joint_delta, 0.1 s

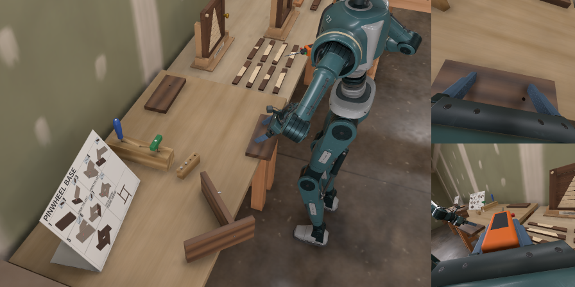R joints -57 6 28 122 -54 65 -110, 211 -236 976, 72 69 -1, 69 -72 0, 42. L joints 22 66 -92 128 -25 -67 -75, 295 257 837, 68 5 -73, 7 -100 0, 110. Torso joints 496. Base. Camera -123 1676 2240, 29 -64 -71, -92 -39 -2

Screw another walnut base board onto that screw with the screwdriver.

R498499500505499497502490 L503501497493540518495501 T499 B500500500
